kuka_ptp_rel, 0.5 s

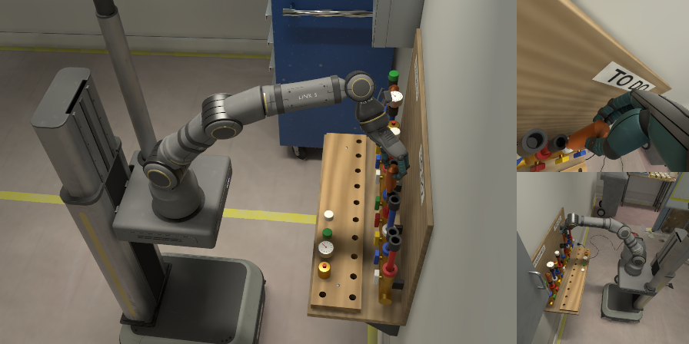R joints 11 34 28 53 -51 74 62, 624 -38 333, 4 -5 -100, 69 -73 7, 20, tips 13 22 104, 20 55 105, 5 55 105. Torso joints 452. Base. Camera 516 -925 1348, -15 64 -76, 99 15 -7

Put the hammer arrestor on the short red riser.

PTP_REL {A1 -0.55, A2 0.88, A3 -0.40, A4 0.34, A5 -0.39, A6 -0.81, A7 1.00}
GRIP(5.2)
